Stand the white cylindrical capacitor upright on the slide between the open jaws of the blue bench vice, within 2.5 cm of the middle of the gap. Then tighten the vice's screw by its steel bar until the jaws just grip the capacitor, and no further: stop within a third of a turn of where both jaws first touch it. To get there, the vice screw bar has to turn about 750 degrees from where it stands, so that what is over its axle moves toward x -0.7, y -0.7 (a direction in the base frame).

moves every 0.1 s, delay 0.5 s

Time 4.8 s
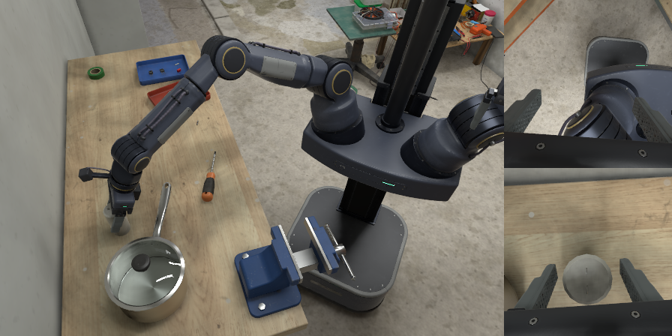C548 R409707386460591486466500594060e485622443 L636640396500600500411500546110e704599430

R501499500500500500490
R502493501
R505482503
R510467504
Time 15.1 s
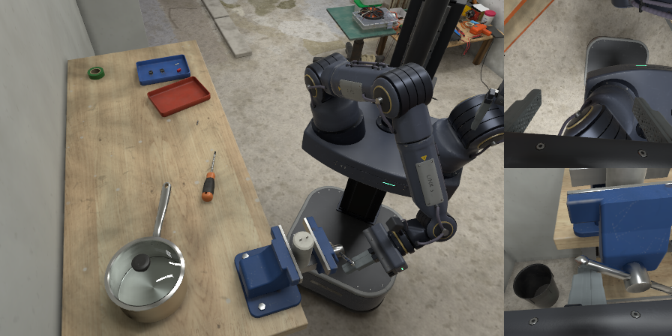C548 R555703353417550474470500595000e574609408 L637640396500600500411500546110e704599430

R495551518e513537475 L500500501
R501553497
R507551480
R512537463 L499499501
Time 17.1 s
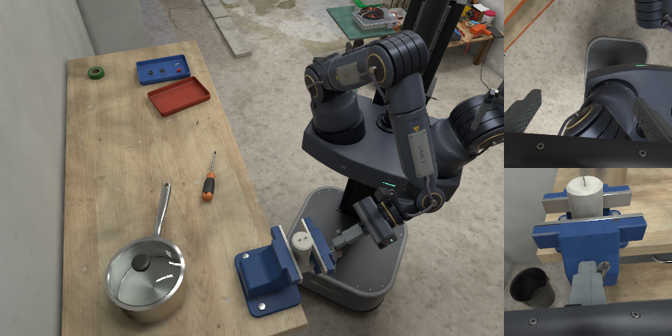C548 R548698366418550473469501595000e571601414 L637640396500600500411500546110e704598430

hold
hold
R501509503
R501521505
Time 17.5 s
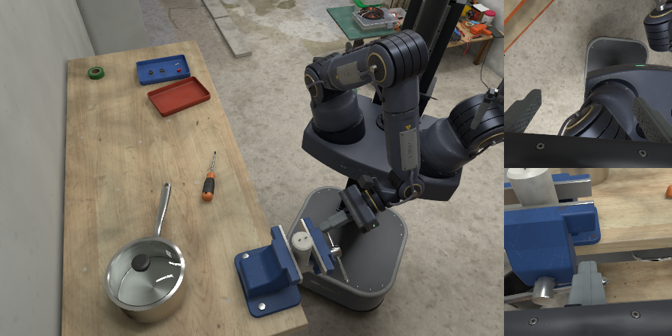C548 R545705376417549474470500595000e572603412 L637640396500600500411500546110e704598430

R502535501
R503543494
R507544482
R510538472
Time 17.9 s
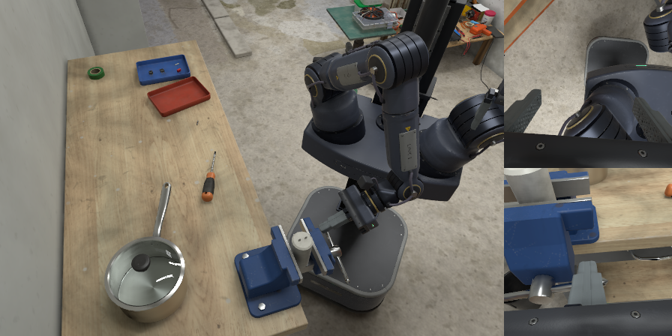C548 R545705376417549474470500596000e573604411 L637640396500600500411500546110e704598430

R512524462
R512510459
R509499466
R506492477
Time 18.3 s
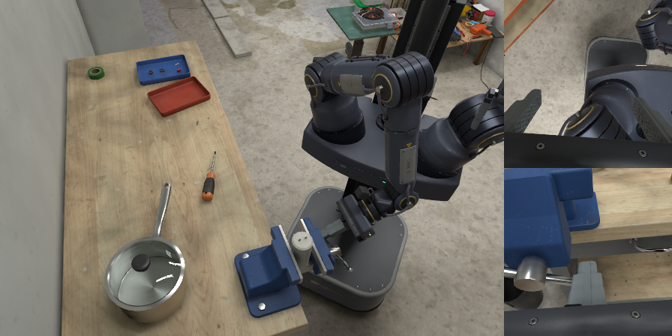C548 R545719375417549474470500596000e578618403 L637640396500600500411500546110e704599430

R502490488
R501490492
R501491494
R501492494
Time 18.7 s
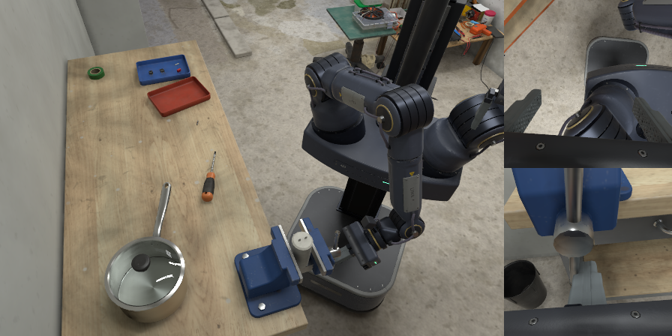C548 R550728360417549475471500596000e579627399 L637640396500600500411500546110e704599430

R500495496
hold
hold
R501501505
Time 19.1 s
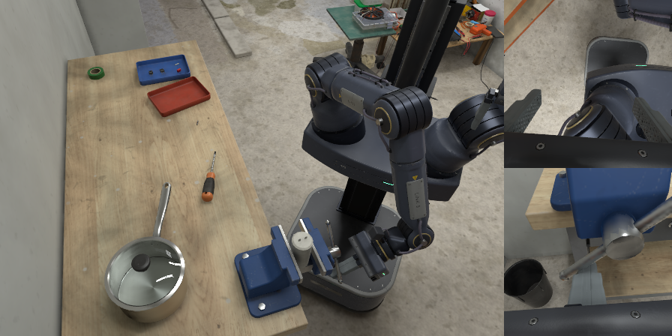C548 R552724354417550474470500596000e578626399 L637640396500600500411500546110e704598430

R504502510e500500500
R513498512
R522492511
R524490509
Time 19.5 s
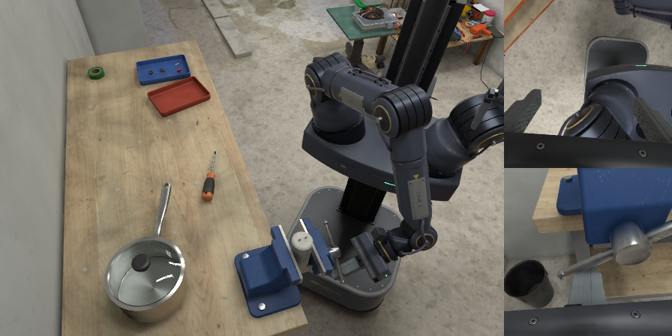C548 R552723353417550474470500596000e578626399 L637640396500600500411500546110e704598430

R517492507
R508496504
hold
hold
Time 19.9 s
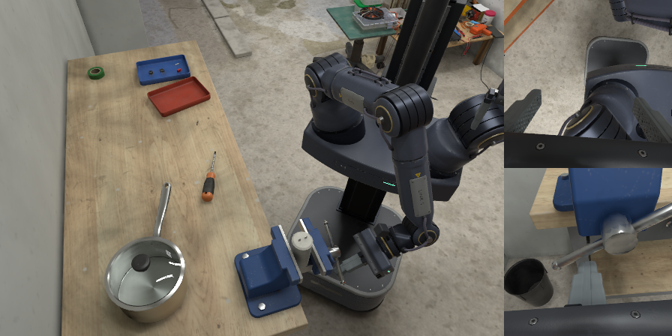C548 R557722357417550474470500595000e580625401 L637640396500600500411500546110e704598430

hold
R501488502500500500540
R502476502500500500540
R504463503500500500540
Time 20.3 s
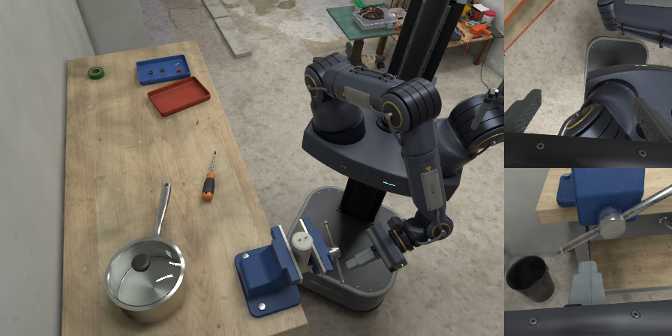C548 R562720358417550474470500595000e583624402 L637640396500600500411500546110e704598430

R504457503500500500540
R505452503500500500540
R504453503500500500540e489471517
R503461503500500500540
R502471503500500500530
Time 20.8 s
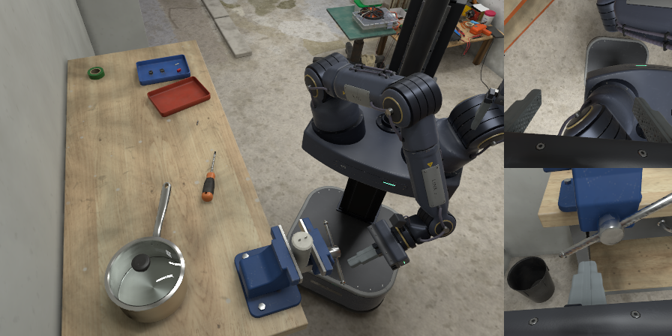C548 R563714359417550474470500595000e581617405 L637640396500600500411500546110e704598430

R501484502
R500494501
hold
hold
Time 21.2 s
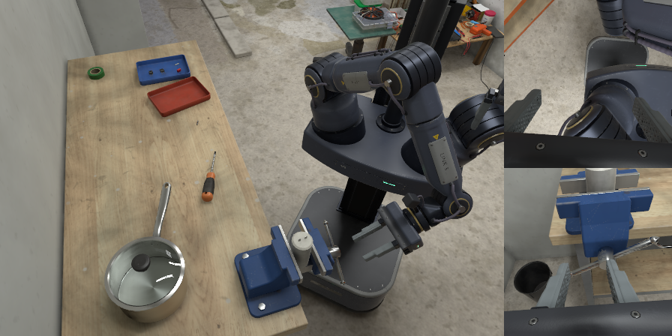C548 R565695359417550474470500595057e577605412 L637640396500600500411500546110e704598430

hold
hold
hold
hold
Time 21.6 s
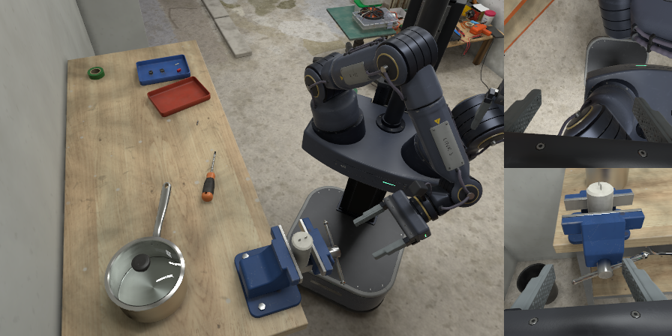C548 R566689360417550474470500595080e577603414 L637640396500600500411500546110e704598430

hold
hold
hold
hold
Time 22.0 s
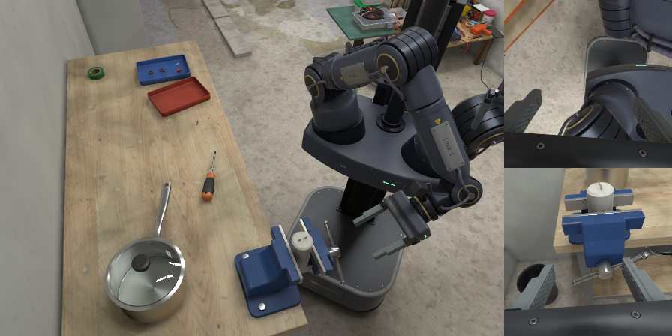C548 R566689360417550474470500595080e577603414 L637640396500600500411500546110e704598430

hold
hold
hold
hold
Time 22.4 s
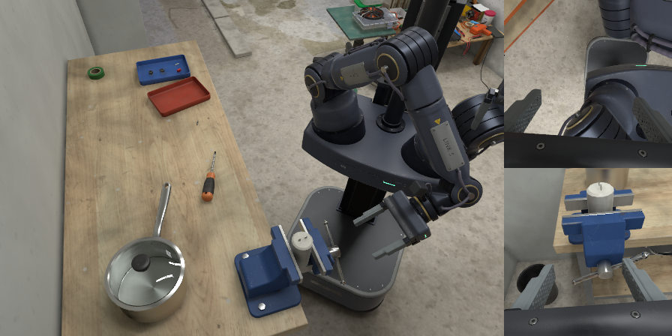C548 R566689360417550474470500595080e577603414 L637640396500600500411500546110e704598430

done
